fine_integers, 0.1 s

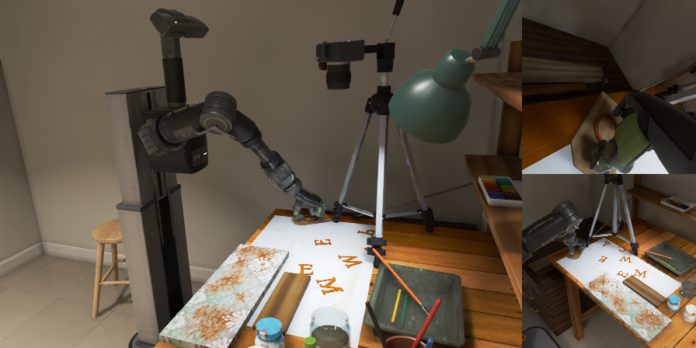R 488 65 765, -1 -1 -100, 87 50 -1, 31, tips 18 19 98, 19 82 97, 6 50 70, -12 47 61, -26 43 57. Camera 798 -1147 1310, -35 89 -29, 93 36 -5
48798,6480,76539,-15720,-27122,193,3119,1844,1857,9803,1886,8229,9732,615,4965,6995,-1206,4686,6104,-2602,4343,5662

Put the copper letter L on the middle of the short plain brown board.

49149,6078,77967,-15720,-27123,191,3136,1852,1826,9795,1854,8218,9733,616,4950,7041,-1204,4668,6356,-2598,4396,5836
